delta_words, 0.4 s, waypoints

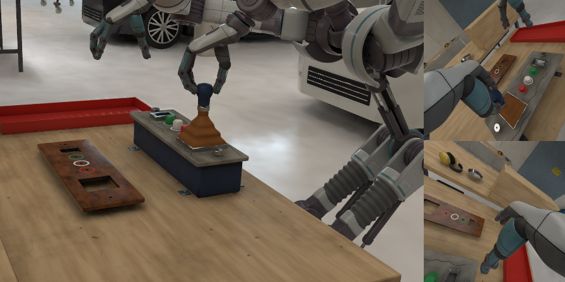R -242 316 1736, 0 100 0, -96 0 -30, 119, tips 21 -14 152, 30 130 154, 6 130 155. L 2 348 1515, 0 100 1, 100 0 -2, 36, tips 20 -28 153, 30 -85 155, 6 -84 154. Base. Camera 606, 2 31 95, 100 -6 0

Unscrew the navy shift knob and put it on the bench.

R right 0 tipaway 0 L left 1 up 1 ccw 28 close 15t503477494i499518495m501508498 B500500500
